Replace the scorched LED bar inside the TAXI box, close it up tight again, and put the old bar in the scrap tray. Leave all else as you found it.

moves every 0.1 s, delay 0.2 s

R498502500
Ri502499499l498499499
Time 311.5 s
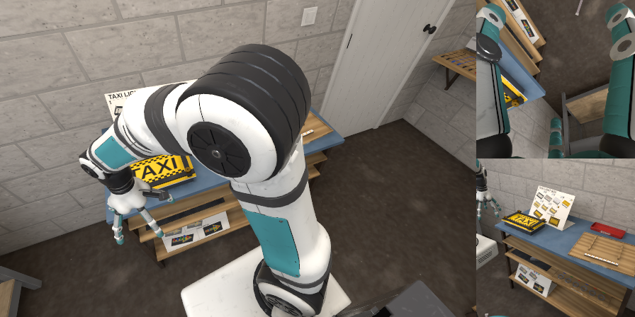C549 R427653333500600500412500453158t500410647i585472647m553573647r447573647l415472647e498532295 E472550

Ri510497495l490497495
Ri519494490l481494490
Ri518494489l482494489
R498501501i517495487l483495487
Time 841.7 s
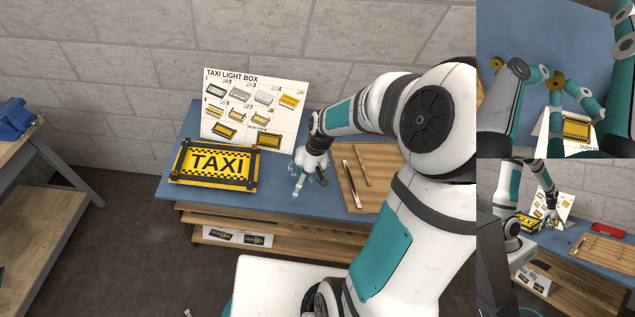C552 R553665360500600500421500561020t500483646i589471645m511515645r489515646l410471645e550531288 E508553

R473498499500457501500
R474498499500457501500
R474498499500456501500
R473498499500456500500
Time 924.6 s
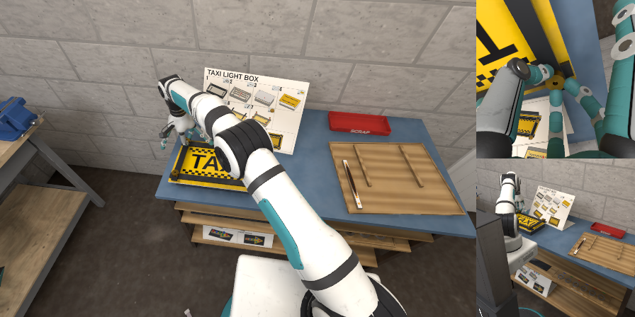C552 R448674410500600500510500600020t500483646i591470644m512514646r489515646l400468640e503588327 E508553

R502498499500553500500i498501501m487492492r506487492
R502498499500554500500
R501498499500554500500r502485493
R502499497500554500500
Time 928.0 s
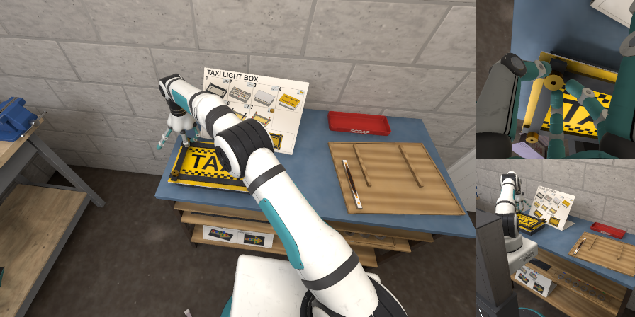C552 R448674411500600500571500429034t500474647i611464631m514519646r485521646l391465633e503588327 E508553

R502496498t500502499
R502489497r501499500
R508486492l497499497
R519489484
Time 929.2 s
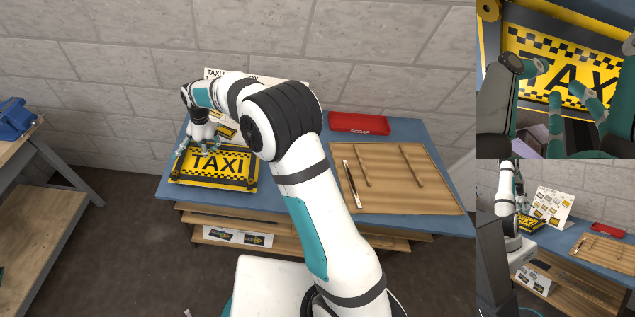C552 R471667391500600501571501429036t500474646i613463629m515520646r484521647l389464631e517554313 E508553

R503498497
hold
hold
hold
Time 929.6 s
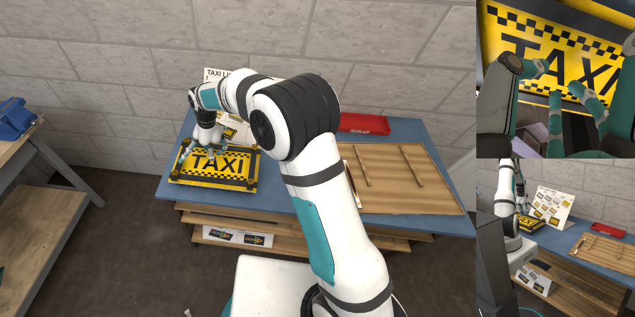C552 R475667389500600500571500429036t500474646i613463629m515520646r484521647l389464631e518552312 E508553

hold
R500500499
hold
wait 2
B500497500
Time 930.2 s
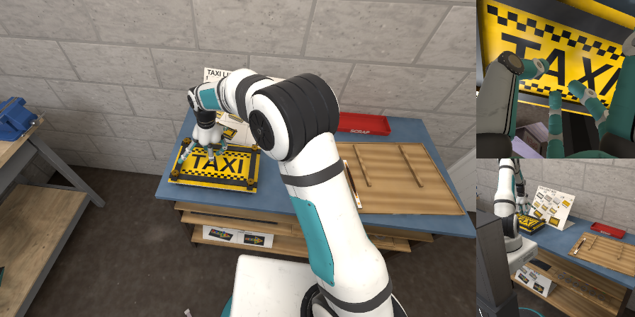C552 R474667389500600500571500429036t500474646i613463629m515520646r484521647l389464631e518552312 E508553

B501487500
B503473500
B504460501
B505450500
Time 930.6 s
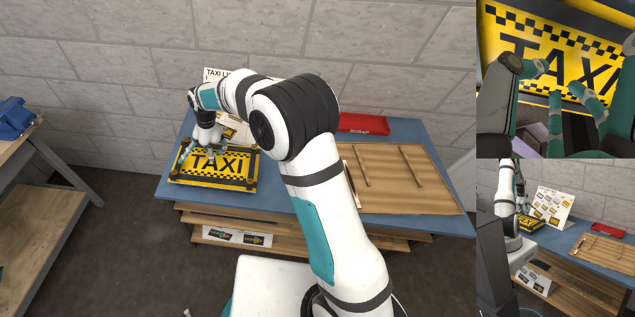C552 R475667389501600500571500429036t500474646i613463629m515520646r484521647l389464631e522552312 E508553

B506442500
B507439500
B507439501
B506443500
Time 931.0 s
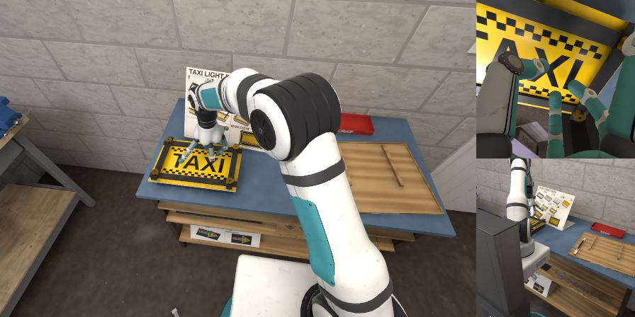C552 R475667389500600500571500429036t500474646i613463629m515520646r484521647l389464631e522552312 E508553

B505451500
B504461500
B503473500
B501487500
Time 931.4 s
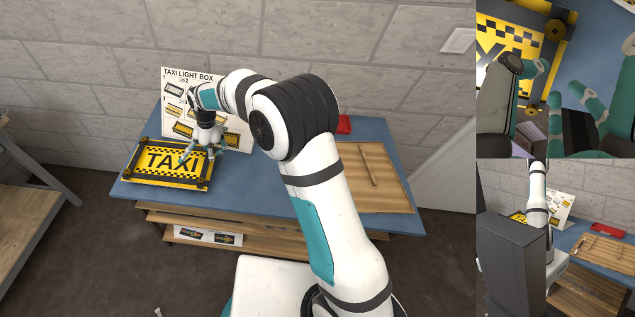C552 R474667389500600500571500429036t500474646i613463629m515520646r484521647l389464631e518553312 E508553

hold
hold
hold
hold
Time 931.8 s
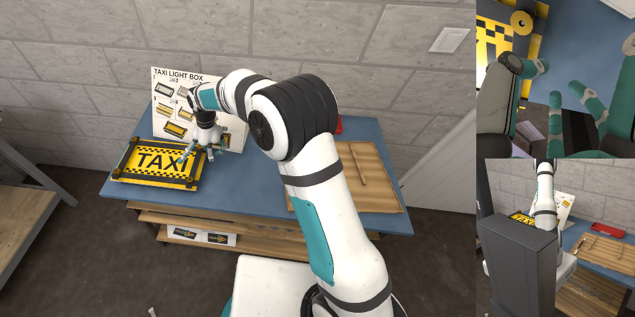C552 R474667389500600500571500429036t500474646i613463629m515520646r484521647l389464631e518553312 E508553

hold
hold
hold
R509499497500498500500t500501500r501499499l499500499
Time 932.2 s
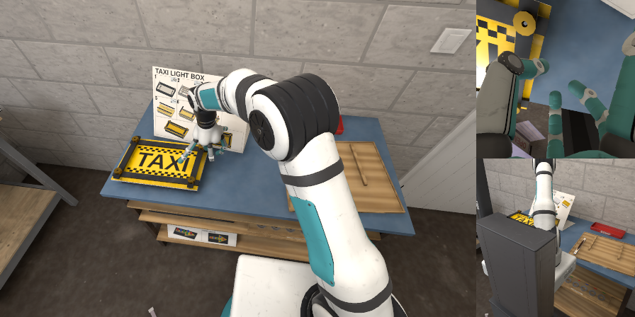C552 R474667389500600500571500429036t500474646i613463629m515520646r484521647l389464631e518552312 E508553

R520500495500495500500t500503499m499499500r502498499
R533501492500491500500t500511495i498501502m494492496r507491495l501500500
R541501490500488500500t500501500i500500499m499500500r501500500l498499498
R545501489500487500500t500507497i499501501m496494497r504495497l499500499
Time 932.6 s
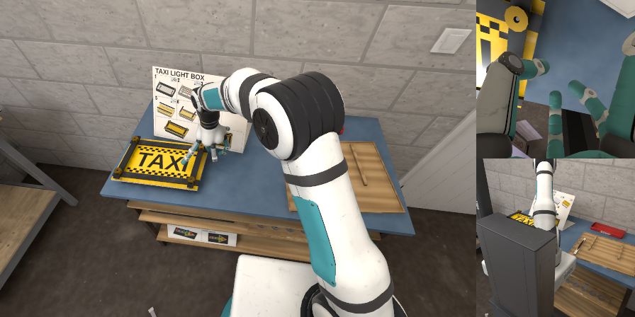C552 R480667388500600500574500433033t500476646i613463629m514520646r486519646l390464632e522549310 E508553

R546502489500487500500t500496503i501500499m502503502r497504502l497499497
R547502489500487500500t500496502l496499496
R547502489500488500500l496499496
R547502489500488500500
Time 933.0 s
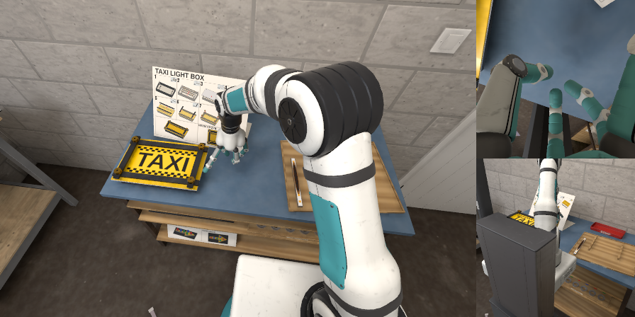C552 R499669383500600500586500448026t500479645i612464630m512517645r488517645l391465633e530544307 E508553

R547502489500487499500
R547502489500487499500
R546502489500487499500
R546502489500487500500
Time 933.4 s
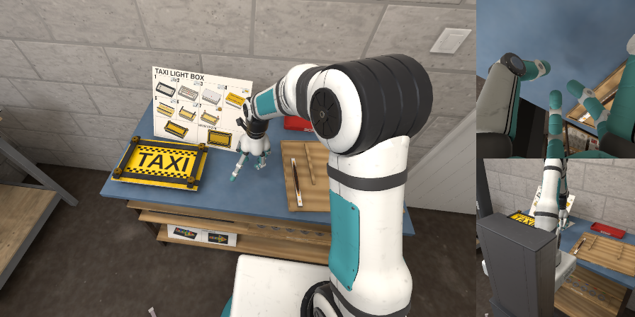C552 R518670379500600500594500466032t500476646i612464630m514519646r486519646l391465633e538540303 E508553

R546502489500487500500
R546502489500487499500
R543502489500488499500
R534501492500491500500
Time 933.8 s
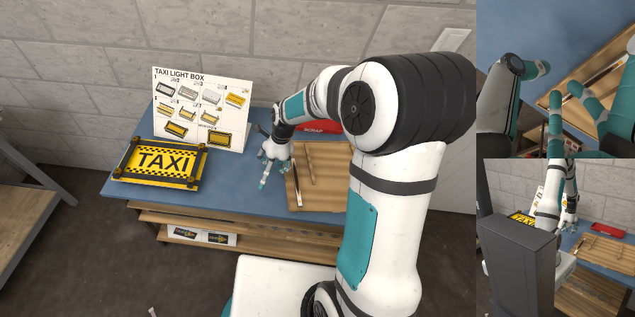C552 R538671375499600500599501484032t500476646i612464630m514519646r486520646l391465633e546537301 E508553

R523500494500494500500
R512500496
R504500498500499499500
hold
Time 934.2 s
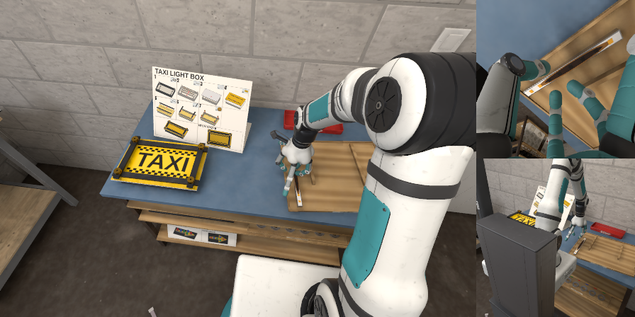C552 R550672372499600500600501496032t500476646i612464630m514519646r486520646l391465633e550537299 E508553

hold
R504505499500500498500
R509513499500500496500
R514524499500500493500
